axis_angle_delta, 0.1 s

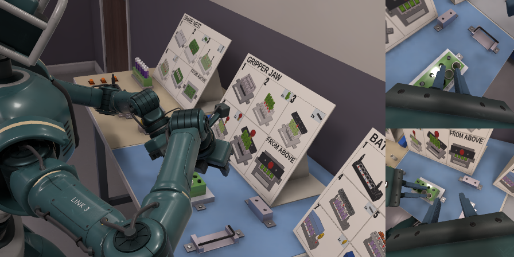R 431 -197 156, 48 39 -78, 64 -77 1, 45. L 416 -67 64, 34 -51 -79, -84 -54 -2, 22. Base. Camera 39 -939 692, 36 81 -46, 92 -40 3

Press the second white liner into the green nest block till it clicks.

right position: 0.0 0.0 0.1
left position: -0.1 0.0 0.1; rotation: 0.52 0.85 -0.01 0.8; gripper: 3.7
base: 0.0 0.0 0.0
